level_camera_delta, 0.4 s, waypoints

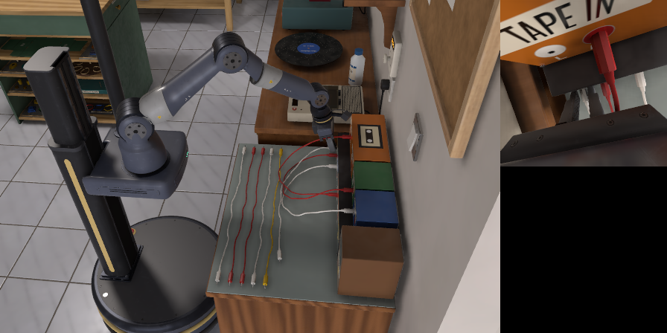R 241 1108 1292, 29 96 -4, -13 0 -99, 18. Base. Camera 1154, -3 68 73, 100 5 0

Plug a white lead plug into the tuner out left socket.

R492474508500500500500 B500500500
